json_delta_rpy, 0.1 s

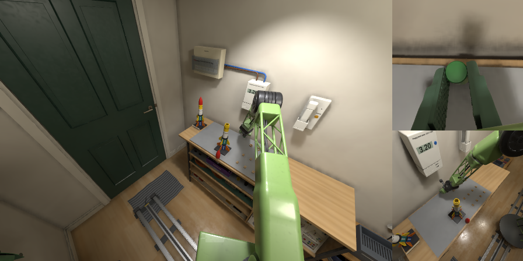R 1129 -98 46, 61 -19 -77, -29 -96 0, 23. Base. Camera 24 210 931, 76 14 -63, 18 -98 0

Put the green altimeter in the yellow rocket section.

{"arm": {"position": {"x": 0.0, "y": 0.0, "z": 7.9}, "grip": 0.00}}
